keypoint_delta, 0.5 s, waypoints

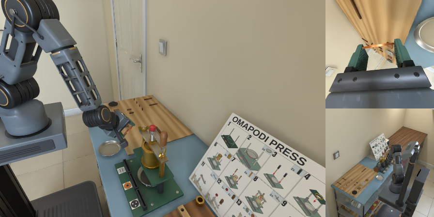R -142 454 611, 36 70 62, -64 67 -38, 59. Base. Camera 557, 2 49 87, 100 -5 0

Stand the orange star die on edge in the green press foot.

R509473424486518494565499446 B500500500
